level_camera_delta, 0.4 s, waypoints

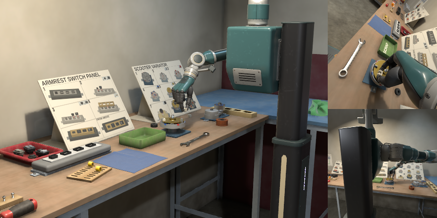R 93 402 1924, 2 100 -1, -66 1 -75, 4, tips 15 33 124, 16 59 125, 6 44 65, -10 41 58, -22 41 53. Base. Camera 515, 0 21 98, 100 0 0

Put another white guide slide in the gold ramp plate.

R484515472500488500496t501507498i501494498m500500500r500500500l500500500 B500500500
